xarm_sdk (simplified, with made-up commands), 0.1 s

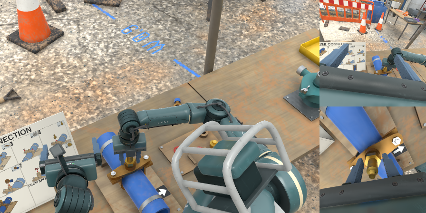R 460 60 169, 2 1 -100, -39 -92 -1, 45. L 330 291 535, 90 -33 -29, -35 -94 -1, 110. Base. Camera -317 457 1327, 58 -39 -71, -54 -84 2
right.set_servo_cartesian([460.2, 60.2, 168.7, -179.3, -0.8, -22.9])
right.set_gripper_position(350)
left.set_servo_cartesian([329.9, 291.2, 534.7, -177.1, -73.1, -23.0])
left.set_gripper_position(850)
base.move(0.0, 0.0, 0.0)

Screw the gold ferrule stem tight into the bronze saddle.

right.set_servo_cartesian([460.2, 60.3, 167.9, -179.5, -1.2, 4.1])
left.set_servo_cartesian([330.1, 291.2, 534.6, -177.1, -73.1, -23.0])
base.move(0.1, 0.0, 0.0)
